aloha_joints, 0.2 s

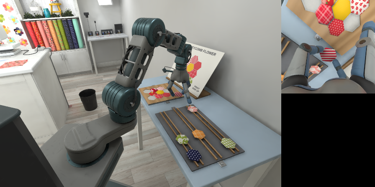R joints 36 -10 29 93 0 58 28, 567 -288 55, 0 0 -100, 57 -82 0, 48, tips 0 -33 158, 122 0 140, 0 34 157, -122 0 140. Torso joints 541. Base. Camera -216 -325 526, 80 29 -52, 31 -95 -4
[0.634, -0.167, 0.503, 1.631, 0.008, 1.009, 0.494, 0.30, 0.000, -0.033, 0.158, 0.122, 0.000, 0.140, 0.000, 0.034, 0.157, -0.122, 0.000, 0.140, 0.541, 0.000, 0.000, 0.000]

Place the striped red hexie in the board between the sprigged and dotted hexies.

[0.556, -0.173, 0.571, 1.521, -0.004, 1.045, 0.570, 0.28, 0.000, -0.032, 0.157, 0.123, 0.000, 0.140, 0.000, 0.033, 0.157, -0.123, 0.000, 0.140, 0.541, 0.000, 0.000, 0.000]
